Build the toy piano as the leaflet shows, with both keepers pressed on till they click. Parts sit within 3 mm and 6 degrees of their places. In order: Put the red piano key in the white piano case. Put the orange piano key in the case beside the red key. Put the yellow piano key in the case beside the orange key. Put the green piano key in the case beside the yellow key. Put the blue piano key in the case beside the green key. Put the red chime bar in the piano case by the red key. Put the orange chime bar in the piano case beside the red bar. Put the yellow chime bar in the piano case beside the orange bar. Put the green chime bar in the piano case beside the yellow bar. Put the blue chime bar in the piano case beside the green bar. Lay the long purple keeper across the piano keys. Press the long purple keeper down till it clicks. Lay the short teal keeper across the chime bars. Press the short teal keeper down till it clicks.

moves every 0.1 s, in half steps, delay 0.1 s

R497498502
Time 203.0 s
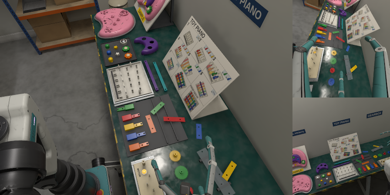C555 R521637289501561579600505495175t500404700i583548700m417548700e471647183

B499505504
B497517516
B494534530
R494494516 B492547541
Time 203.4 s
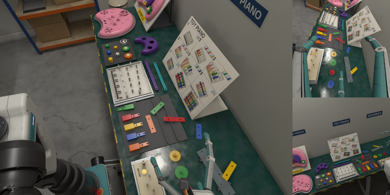C555 R520638298497560580600506499175t500404700i583548700m417548700e473647192

B490553546
B491550545
B493539536
B496522522
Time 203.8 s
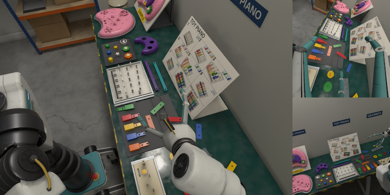C555 R508637333489562578599505511175t500404700i583548700m417548700e477647216

hold
hold
hold
hold
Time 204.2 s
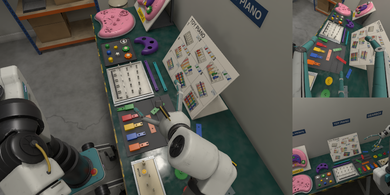C555 R508638336486561578599506513175t500404700i583548700m417548700e476648223

hold
hold
hold
hold
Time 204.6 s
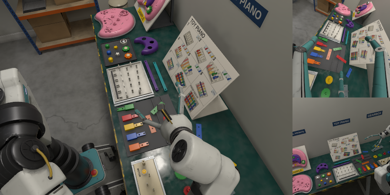C555 R507637337487561578599505513175t500404700i583548700m417548700e476647224

hold
hold
R489500514498498501500t500502500i498499500m502499500 B500500500
R475502532496494502500t500508500i493496500m507496500
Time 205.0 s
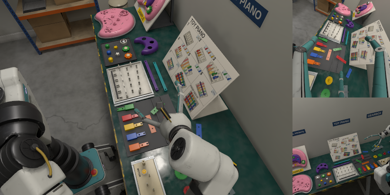C555 R507637337486561578599505513175t500404700i583548700m417548700e476648224

R455506559494490505500t500512500i490494500m510494500
R438508583492486506500t500511500i490495500m510494500
R420514602488482508500t500511500i491495500m510495500
R405518616486480507500t500511500i491495500m510495500
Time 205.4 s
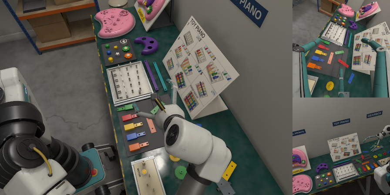C555 R499639347480564574598509519148t500420700i570540700m431540700e483649233

R392524622480478505500t500511500i491494500m509495500
R384528620478476504500t500511500i491494500m509494500
R378538612471476499500t500511500i491494500m509494500
R375548600464476495500t500511500i490495500m510494500
